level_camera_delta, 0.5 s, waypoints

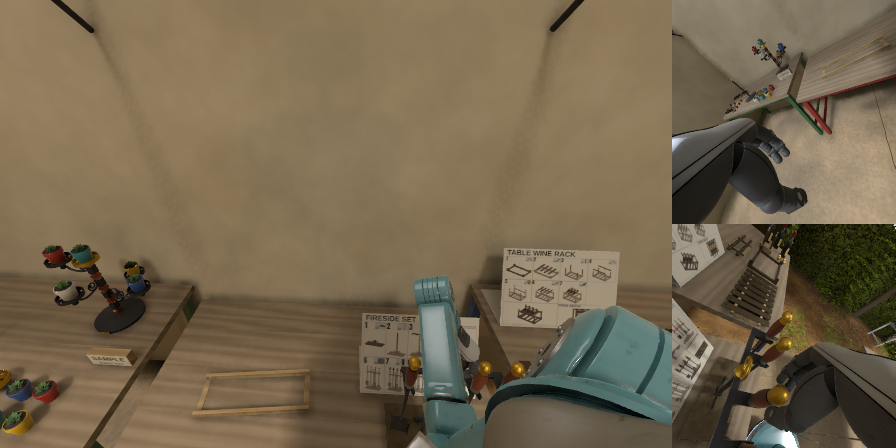R 263 630 376, -17 98 9, 86 19 -48, 34, tips 15 23 124, 22 73 126, 4 71 126. L -373 723 -299, 0 100 0, 65 0 -76, 49, tips 15 -15 124, 21 -79 126, 4 -79 125. Base. Head -41 33. Camera 1706, 0 54 84, 100 0 0

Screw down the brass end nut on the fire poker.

R499493501500427500501t500499500i500499500m501500500 Lt500501500i500500500m500500500 B500500500 E500500
